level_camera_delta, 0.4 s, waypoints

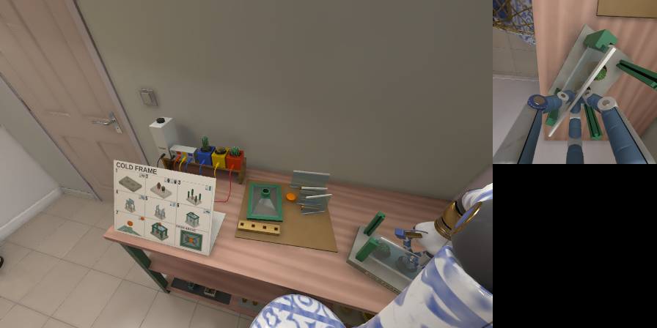R 489 547 235, 5 100 5, 61 -7 79, 0, tips 0 -10 146, 5 4 145, -5 3 146. Base. Camera 723, 0 64 77, 100 0 0

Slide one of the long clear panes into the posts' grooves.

R500533500500500500536t500528481i470482470m533480468 B500500500
